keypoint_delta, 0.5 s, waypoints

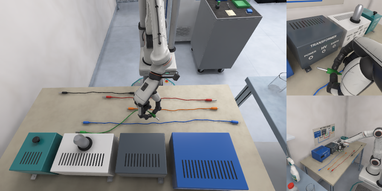R 4 628 322, 20 92 -34, -86 0 -50, 0, tips 24 50 154, 28 78 156, 9 64 89, -14 60 80, -31 59 73. Base. Camera 1564, -5 81 58, 100 6 0

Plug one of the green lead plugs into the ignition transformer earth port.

R434506498466502486461502500t505519491i502483490m500500500r500500500l501500500 B500500500
